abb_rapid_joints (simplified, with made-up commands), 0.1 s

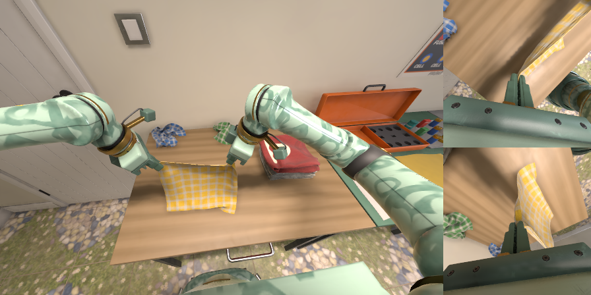R joints 66 31 -54 124 113 -126 -120, 420 -77 992, 15 28 -95, -88 47 0, 2. L joints 106 51 -99 127 109 -79 -143, 424 139 997, 17 -28 -95, -88 -48 -2, 2. Torso joints 315. Base. Head -8 48. Camera 153 -11 1349, 66 -9 -74, -14 -99 0
T_ROB_R: MoveAbsJ [65.7,31.1,-54.2,123.6,113.2,-125.8,-120.0], v10, fine, tool0;
T_ROB_R: g_MoveTo 2.3;
T_ROB_L: MoveAbsJ [105.8,51.0,-98.9,126.6,109.0,-79.0,-142.7], v10, fine, tool0;
T_ROB_L: g_MoveTo 2.1;
Set_torso [314.6];
Set_base [0.0,0.0,0.0];
Set_head [-7.9,47.9];

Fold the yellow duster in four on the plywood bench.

T_ROB_R: MoveAbsJ [70.6,32.0,-57.2,126.3,118.2,-126.7,-114.4], v200, fine, tool0;
T_ROB_R: g_MoveTo 0.0;
T_ROB_L: MoveAbsJ [108.7,51.1,-98.9,129.8,112.2,-81.5,-139.0], v150, fine, tool0;
T_ROB_L: g_MoveTo 5.0;
